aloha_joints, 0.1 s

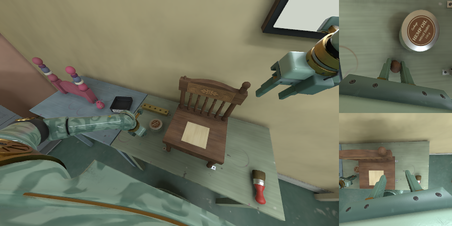R joints 102 42 -72 117 128 -123 -77, 468 -159 429, 33 7 -94, 20 -98 0, 52. L joints 26 59 -57 109 58 -67 -126, 393 301 24, 27 -9 -96, -26 -97 1, 25. Torso joints 339. Base. Head 21 52. Camera 136 27 649, 58 22 -79, 36 -93 0
[0.453, 1.038, -1.000, 1.908, 1.008, -1.164, -2.200, 0.22, 1.782, 0.742, -1.248, 2.034, 2.237, -2.138, -1.339, 0.48, 0.339, 0.000, 0.000, 0.000, 0.366, 0.904]

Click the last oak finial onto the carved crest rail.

[0.458, 1.047, -0.998, 1.922, 1.018, -1.175, -2.193, 0.14, 1.782, 0.742, -1.248, 2.034, 2.237, -2.138, -1.339, 0.48, 0.339, 0.000, 0.000, 0.000, 0.366, 0.904]
